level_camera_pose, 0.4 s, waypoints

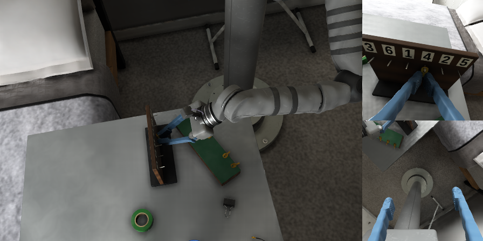R -105 631 721, 0 100 0, -93 0 37, 124. L -146 910 412, -84 53 -12, -14 0 99, 3. Camera 992, -9 89 46, 99 10 0
R474658430500600500407500537124 L463727353416553488486500599003

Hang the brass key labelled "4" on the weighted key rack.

L463727353416553488486500599023
